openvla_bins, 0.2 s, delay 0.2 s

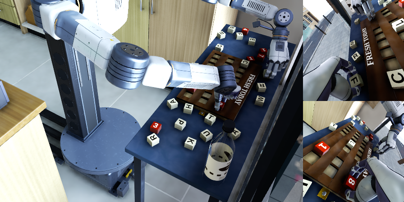R 256 7 1139, -1 73 69, 49 -60 64, 37, tips 15 20 124, 24 71 125, 6 72 125, -10 43 56, -22 42 51. L 495 -123 1296, -3 72 69, 16 -68 72, 25, tips 15 -27 124, 24 -67 125, 6 -68 125, -10 -40 61, -21 -40 55. Base. Camera 1588, 3 -72 -69

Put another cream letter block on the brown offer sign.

125 126 119 128 108 104 102 128 128 128 128 129 128 128 128 128 128 128 131 128 128 128 121 119 120 130 105 107 27 128 129 129 128 128 128 129 128 128 128 127 127 128 127 127 128 128 128
